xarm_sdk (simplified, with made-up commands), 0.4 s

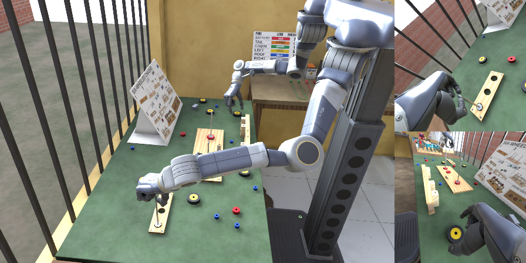R 344 -364 36, -28 31 -91, 70 71 3, 47, tips 15 4 125, 15 89 125, 6 44 74, -10 40 66, -22 39 60. L 609 423 116, 8 -5 -100, -86 49 -10, 3, tips 17 -33 106, 18 -59 108, 6 -43 74, -10 -40 66, -21 -39 60. Base. Camera 424 1051 776, 8 -84 -53, -99 -10 1
right.set_servo_cartesian([343.7, -364.1, 35.6, 178.3, -24.7, 135.9])
right.set_gripper_position(417)
right.move_thumb(15.3, 4.2, 124.6)
right.move_index(15.1, 88.9, 125.3)
right.move_middle(6.2, 43.6, 73.9)
right.move_ring(-9.9, 40.4, 66.4)
right.move_little(-21.6, 39.2, 60.1)
left.set_servo_cartesian([608.5, 422.9, 116.3, -174.4, 0.1, -119.7])
left.set_gripper_position(29)
left.move_thumb(17.4, -33.0, 106.4)
left.move_index(18.4, -59.2, 108.4)
left.move_middle(6.1, -43.4, 73.8)
left.move_ring(-9.7, -40.2, 65.8)
left.move_little(-21.3, -38.8, 59.5)
base.move(0.0, 0.0, 0.0)

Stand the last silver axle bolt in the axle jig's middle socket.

right.set_servo_cartesian([343.7, -364.0, 35.6, 178.3, -24.8, 135.9])
right.set_gripper_position(416)
right.move_thumb(15.2, 4.1, 124.6)
right.move_index(15.2, 88.6, 125.5)
right.move_middle(6.1, 43.6, 73.8)
right.move_ring(-9.9, 40.5, 66.4)
right.move_little(-21.4, 39.3, 60.2)
left.set_servo_cartesian([608.5, 423.3, 106.7, -174.4, 0.1, -119.7])
left.set_gripper_position(0)
left.move_thumb(17.4, -36.4, 106.5)
left.move_index(19.0, -51.7, 107.9)
left.move_middle(5.8, -43.5, 73.9)
left.move_ring(-9.7, -40.2, 66.0)
left.move_little(-21.3, -38.8, 60.0)
base.move(-0.1, -0.1, 0.0)
